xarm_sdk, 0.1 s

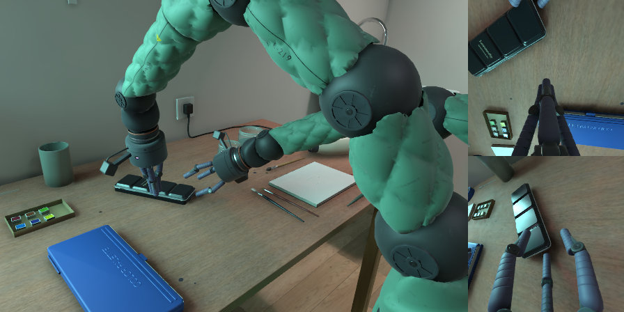R 520 530 37, 22 79 -57, 96 -27 0, 57. L 385 609 82, 20 -6 -98, -28 -96 0, 2. Camera -318 418 473, 92 1 -39, 3 -100 4
right.set_servo_cartesian([519.9, 530.1, 37.2, 179.8, -55.1, 74.4])
right.set_gripper_position(475)
left.set_servo_cartesian([384.8, 609.1, 82.2, -179.9, -12.0, -16.2])
left.set_gripper_position(16)

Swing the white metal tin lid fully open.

right.set_servo_cartesian([522.2, 536.4, 37.3, 179.8, -55.1, 74.4])
right.set_gripper_position(476)
left.set_servo_cartesian([384.7, 609.1, 82.1, -179.9, -12.0, -16.2])
left.set_gripper_position(0)
